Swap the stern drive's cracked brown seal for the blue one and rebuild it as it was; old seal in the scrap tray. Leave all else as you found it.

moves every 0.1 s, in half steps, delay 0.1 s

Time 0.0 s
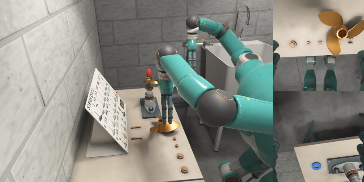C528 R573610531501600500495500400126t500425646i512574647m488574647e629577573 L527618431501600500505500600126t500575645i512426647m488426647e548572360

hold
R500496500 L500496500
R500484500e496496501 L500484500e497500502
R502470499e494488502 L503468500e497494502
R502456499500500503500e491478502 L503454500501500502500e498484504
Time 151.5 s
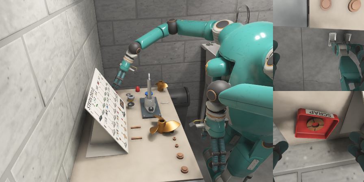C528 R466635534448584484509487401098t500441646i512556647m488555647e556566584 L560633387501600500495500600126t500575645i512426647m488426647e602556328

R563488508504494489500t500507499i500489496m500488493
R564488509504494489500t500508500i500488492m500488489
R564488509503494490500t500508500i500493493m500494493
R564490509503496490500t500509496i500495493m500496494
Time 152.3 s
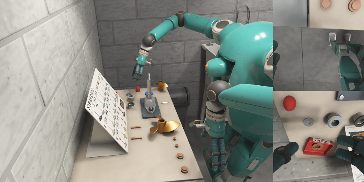C528 R493631538461591486514491401059t500459641i512536636m488535635e571557594 L560633387501600500495500600126t500575645i512426647m488426647e602556328

R564502509504494489500t500500503i500498499m500498499
R559516508505494486500t500499502i500500499m500501500e522484509
R548532507506494485500t500501500i500499500m500500501
R534548505506494485500t500501497i500501500m500501500
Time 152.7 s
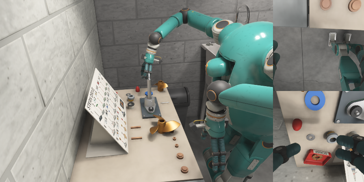C528 R508631540470594488518493402055t500463637i512534635m488534634e577554597 L560633387501600500495500600126t500575645i512426647m488426647e602556328

R521562502505494486500t500501497
R508560501504494489500
R502552499504494492500
R500534500
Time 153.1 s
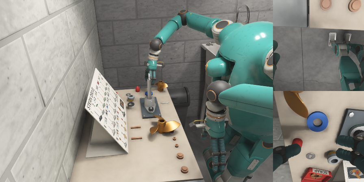C528 R514642541479597490522495403054t500464634i512535635m488535634e574558596 L560633387501600500495500600126t500575645i512426647m488426647e602556328

R500516500
hold
hold
hold
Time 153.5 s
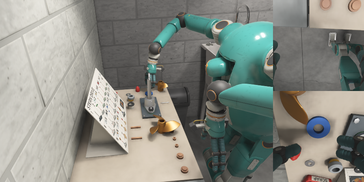C528 R514647541481598491523496403054t500464634i512535635m488535634e572560596 L560633387501600500495500600126t500575645i512426647m488426647e602556328

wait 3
R500514500
R502528499
R504538499
R503538500
